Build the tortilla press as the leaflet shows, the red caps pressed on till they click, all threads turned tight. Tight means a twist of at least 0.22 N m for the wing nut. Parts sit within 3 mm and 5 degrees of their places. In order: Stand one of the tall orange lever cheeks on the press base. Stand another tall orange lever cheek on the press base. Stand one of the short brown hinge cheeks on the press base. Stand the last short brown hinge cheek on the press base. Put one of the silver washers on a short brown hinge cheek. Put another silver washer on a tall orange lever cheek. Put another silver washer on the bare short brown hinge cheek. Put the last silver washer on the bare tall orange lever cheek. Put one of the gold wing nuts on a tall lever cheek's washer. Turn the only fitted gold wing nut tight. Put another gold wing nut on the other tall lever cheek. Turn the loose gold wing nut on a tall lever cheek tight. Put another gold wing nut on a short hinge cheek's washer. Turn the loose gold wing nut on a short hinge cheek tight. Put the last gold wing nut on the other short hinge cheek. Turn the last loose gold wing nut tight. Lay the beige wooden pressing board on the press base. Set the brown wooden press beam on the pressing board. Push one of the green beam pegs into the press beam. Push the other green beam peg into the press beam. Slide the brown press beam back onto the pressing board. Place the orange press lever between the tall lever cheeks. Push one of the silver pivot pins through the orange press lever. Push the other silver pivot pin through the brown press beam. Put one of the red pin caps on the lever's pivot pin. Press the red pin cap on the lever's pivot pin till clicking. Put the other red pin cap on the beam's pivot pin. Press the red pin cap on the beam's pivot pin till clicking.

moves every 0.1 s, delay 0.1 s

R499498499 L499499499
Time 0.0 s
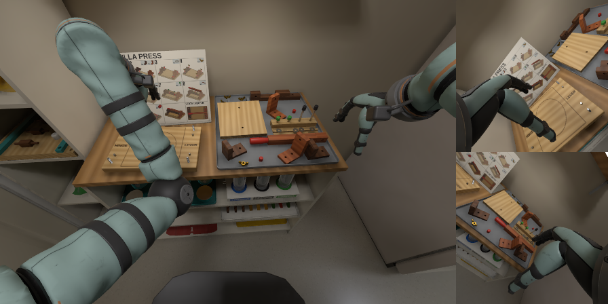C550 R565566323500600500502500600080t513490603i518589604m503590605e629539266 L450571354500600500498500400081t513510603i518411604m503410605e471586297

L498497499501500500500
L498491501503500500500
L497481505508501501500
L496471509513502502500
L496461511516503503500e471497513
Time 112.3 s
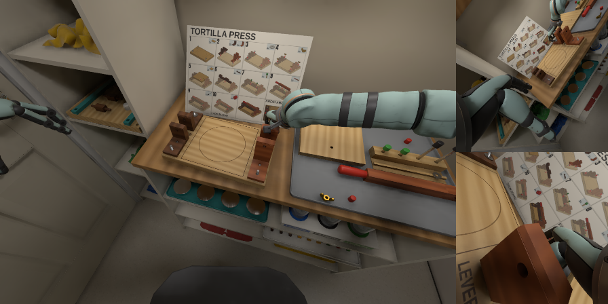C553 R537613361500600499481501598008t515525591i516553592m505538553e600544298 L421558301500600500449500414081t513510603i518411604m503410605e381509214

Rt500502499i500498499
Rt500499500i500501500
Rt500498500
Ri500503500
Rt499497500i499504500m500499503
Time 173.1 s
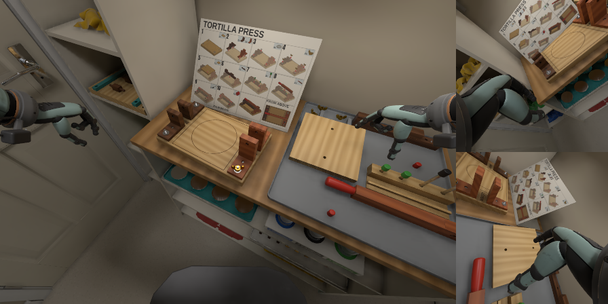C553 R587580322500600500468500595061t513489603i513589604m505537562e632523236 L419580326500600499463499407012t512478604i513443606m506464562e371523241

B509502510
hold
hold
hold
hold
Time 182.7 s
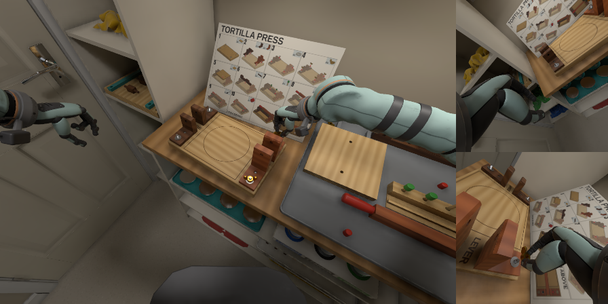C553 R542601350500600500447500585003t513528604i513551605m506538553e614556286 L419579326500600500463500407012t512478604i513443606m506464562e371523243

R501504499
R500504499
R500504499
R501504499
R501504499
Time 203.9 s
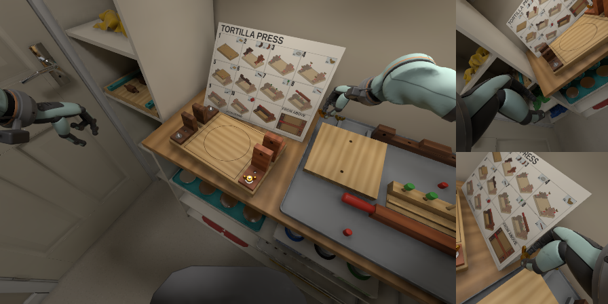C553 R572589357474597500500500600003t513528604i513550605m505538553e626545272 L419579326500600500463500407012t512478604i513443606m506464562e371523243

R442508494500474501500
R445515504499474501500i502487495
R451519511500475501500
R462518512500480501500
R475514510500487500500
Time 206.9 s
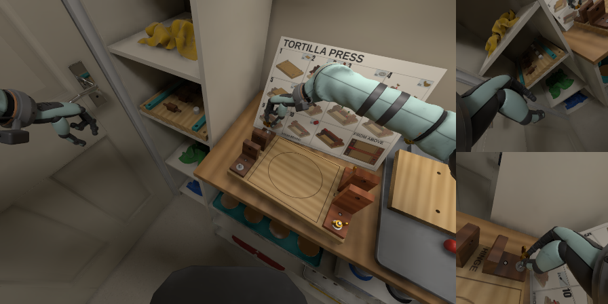C553 R535599359479597485442500581003t513528604i513550605m505538553e607559292 L419579326500600500463500407012t512478604i513443606m506464562e371523243

hold
hold
hold
R502506500500499500500
R503512500
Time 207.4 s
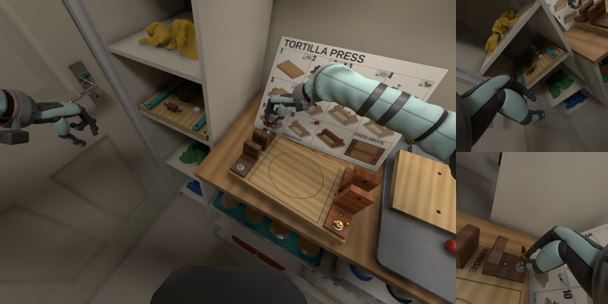C553 R535599359479597485442500581003t513528604i513550605m505538553e607559292 L419579326500600500463500407012t512478604i513443606m506464562e371523243

R502508499500499500500
hold
R501499498
hold
hold
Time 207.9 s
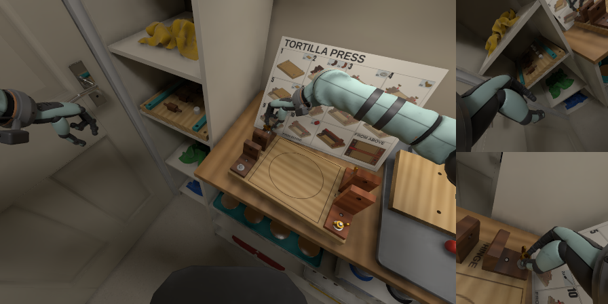C553 R536603359479597485441500580003t513528604i513550605m505538553e607561291 L419579326500600500463500407012t512478604i513443606m506464562e371523242

hold
R501500501
R503501502
R503501501
R502502500
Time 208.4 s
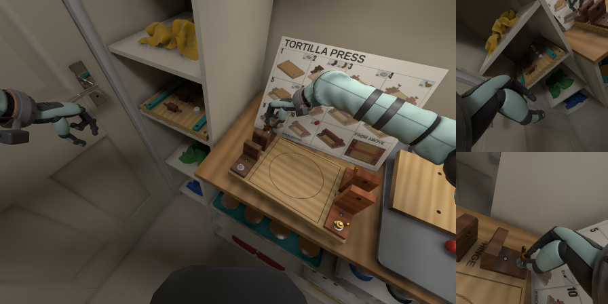C553 R537604360479597484441500580003t513528604i513550605m505538553e607562291 L419579326500600500463500407012t512478604i513443606m506464562e371523242

R501501500
hold
hold
hold
R501501499
R501503498
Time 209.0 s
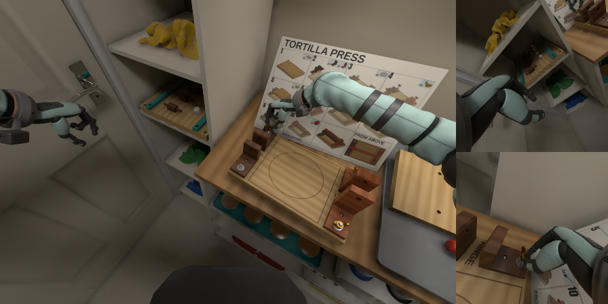C553 R537605360479597485441500580003t513528604i513550605m505538553e607562292 L419579326500600500463500407012t512478604i513443606m506464562e371523242

R500503498
R500503499
R501503499
R501503499
R500502499
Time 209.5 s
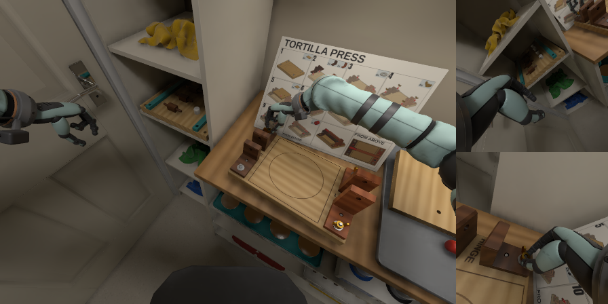C553 R537607360479597485441500580003t513528604i513550605m505538553e607564291 L419579326500600500463500407012t512478604i513443606m506464562e371523242

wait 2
Rt501507498i501494498
Rt500499500i500499500
Ri500501500
Rt500498500i500501500
Rt500498500i500502500
Rt500498500i500503500
Rt500492500i500509500m500499503
Rt500487500i500514500m500498504
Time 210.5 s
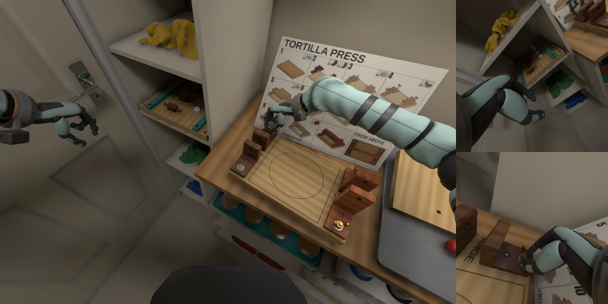C553 R537608360479597485441500580008t513525604i513553605m505538553e606564291 L419579326500600500463500407012t512478604i513443606m506464562e371523242

Ri500511500m500498506
Rm500500505
Rm500501505
hold
hold
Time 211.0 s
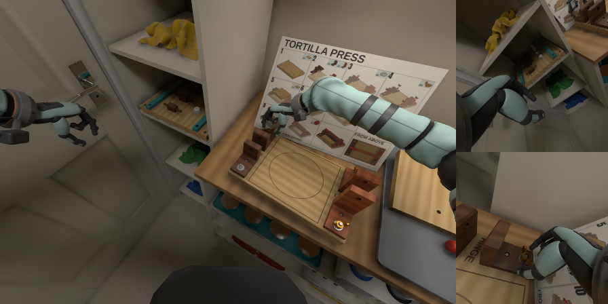C553 R537608360479597485441500580026t512512604i513566605m505536560e606564291 L419579326500600500463500407012t512478604i513443606m506464562e371523242

hold
Rm500500501
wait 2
R501495495502500497500
R503492492505500494500
R511494495505498493500
R518497498505496494500
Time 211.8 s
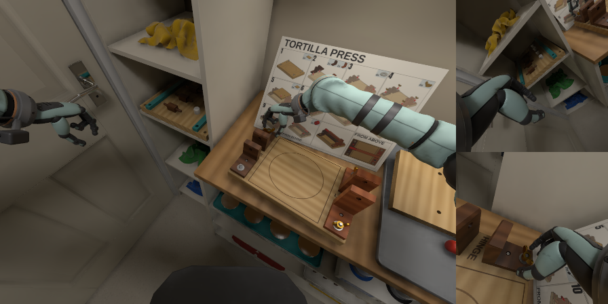C553 R537607358484598488441500580027t513512604i513566605m505537563e608563290 L419579326500600500463500407012t512478604i513443606m506464562e371523242

R519498493505496494500
R515499485505496493500
R505499480505496494500
R494498479505496495500
R486499484503496496500i500498500
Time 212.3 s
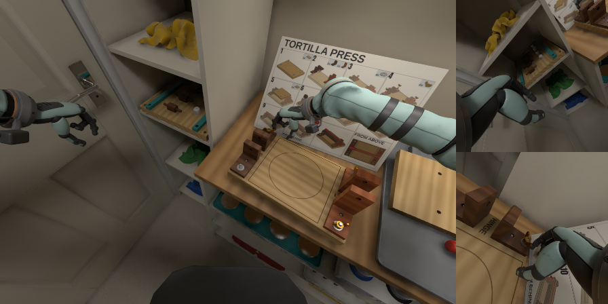C553 R545607353496600497435500576028t513512604i513568605m505537563e614560285 L419579326500600500463500407012t512478604i513443606m506464562e371523242

R481499493501495498500
R480499504500495500500
R484499514500495500500
R494499520500496500500i501503500
R505499520500496501500
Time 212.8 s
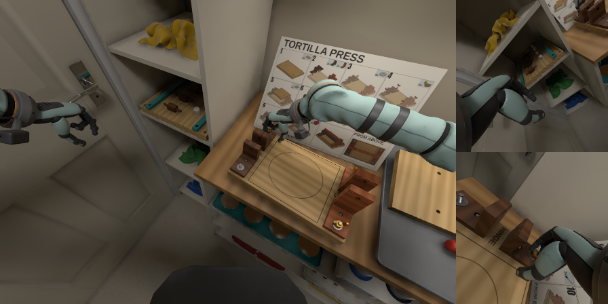C553 R537607353500600500429500570025t513512604i513563605m505537563e609561290 L419579326500600500463500407012t512478604i513443606m506464562e371523243

R515499514500496501500i500504500
R521499507500496500500i499504501
R522499496500496500500i499503501
R518499486500496500500i499500500
R509499480500496500500i499497500
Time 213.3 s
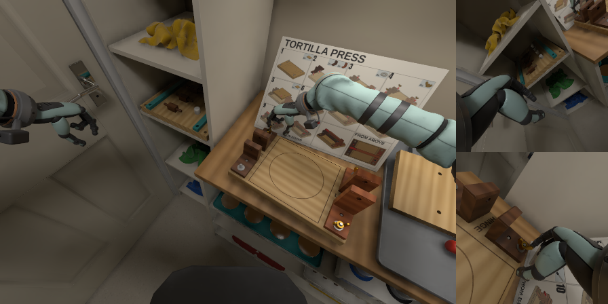C553 R544607359499600500423500564029t513512604i513571606m505537563e610561289 L419579326500600500463500407012t512478604i513443606m506464562e371523242

R499499479500496500500i500494500
R488499484500496500500i501493500
R481499492500496500500i502492500
R480499502500495500500
R483499512499495500500
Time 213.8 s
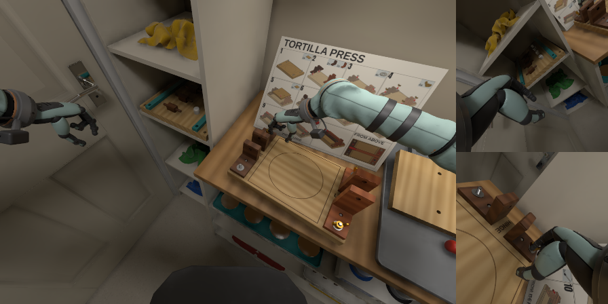C553 R541607351500600501419499558026t513512604i512565605m505537563e612561287 L419579326500600500463500407012t512478604i513443606m506464562e371523242

R491500518499496500500
R502500520500496500500i500505500
R513499516501496500500i500506500
R520499509501496500500i499506500
R522499498500496500500i499503500
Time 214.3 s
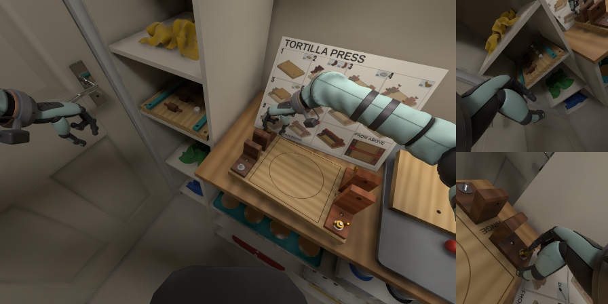C553 R540607360500600500414500551026t513512604i514565605m505537563e606563292 L419579326500600500463500407012t512478604i513443606m506464562e371523243

R519498488500496500500
R510498481500496500500
R500499479500496500500i499495500
R489499483500496500500i500493500
R482499489500496500500i501493500
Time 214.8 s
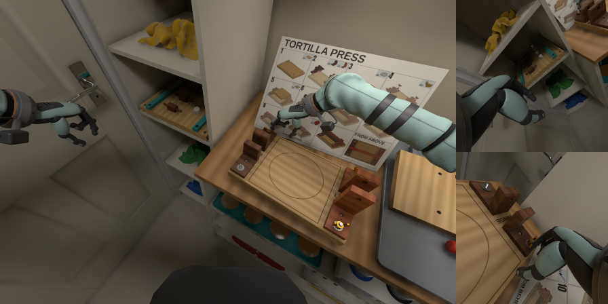C553 R546607354500600500410500544030t513512604i511572605m505537563e611563287 L419579326500600500463500407012t512478604i513443606m506464562e371523242

R479499499500495500500i502494500
R482499510500495500500i502499500
R490499518500495500500i501502500
R500499521500496500500i501505500
R511499517500496500500i500507501
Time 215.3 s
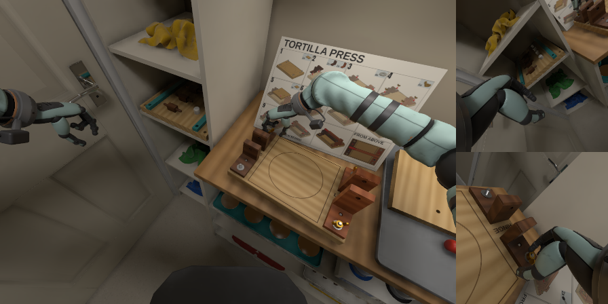C553 R538607357500600500407500536024t513512604i514560605m505537563e605565293 L419579326500600500463500407012t512478604i513443606m506464562e371523243

R520499510500496500500i499506501
R522499499500496499500i498503500
R519499489501497499500
R511499482501497500500i499497500
R501499479500496500500i500494500
